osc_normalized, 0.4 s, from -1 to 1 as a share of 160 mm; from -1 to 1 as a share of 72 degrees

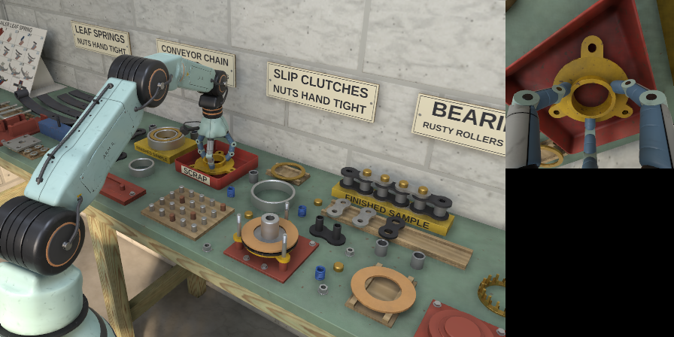R 608 141 33, 0 0 -100, 89 46 0, 64, tips 0 -38 146, 37 21 146, -34 21 146. Base. Camera -337 -685 707, 71 51 -49, 59 -81 0

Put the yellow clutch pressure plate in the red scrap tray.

[-0.001, 0.003, -0.061, 0.000, 0.000, 0.000, 0.29, 0.000, -0.149, 0.066, 0.195, 0.108, 0.119, -0.188, 0.101, 0.119, 0.000, 0.000, 0.000]
